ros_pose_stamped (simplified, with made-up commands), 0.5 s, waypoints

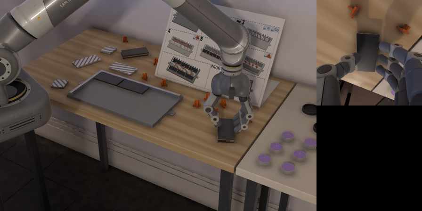R 629 -293 45, 0 0 -100, 76 -66 0, 36, tips 0 -31 176, 30 28 178, 0 28 178, -30 28 178. Base. Camera -239 -1129 906, 49 67 -56, 80 -60 -2
pose: {position: {x: 0.6289, y: -0.2925, z: 0.0449}, orientation: {x: 0.910, y: 0.415, z: 0.000, w: 0.000}}
gripper: {position: 0.0356}
thumb: {thumb_x: 0.0000, thumb_y: -0.0305, thumb_z: 0.1760}
index: {index_x: 0.0303, index_y: 0.0283, index_z: 0.1782}
middle: {middle_x: 0.0000, middle_y: 0.0284, middle_z: 0.1782}
ring: {ring_x: -0.0303, ring_y: 0.0285, ring_z: 0.1780}
base: {forward: 0.0000, left: 0.0000, turn_left: 0.000}

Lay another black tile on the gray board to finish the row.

pose: {position: {x: 0.6270, y: -0.2944, z: 0.0358}, orientation: {x: 0.912, y: 0.411, z: 0.000, w: 0.000}}
gripper: {position: 0.0104}
thumb: {thumb_x: 0.0000, thumb_y: -0.0245, thumb_z: 0.1751}
index: {index_x: 0.0303, index_y: 0.0201, index_z: 0.1782}
middle: {middle_x: 0.0000, middle_y: 0.0201, middle_z: 0.1782}
ring: {ring_x: -0.0303, ring_y: 0.0190, ring_z: 0.1781}
base: {forward: 0.0002, left: 0.0000, turn_left: 0.000}
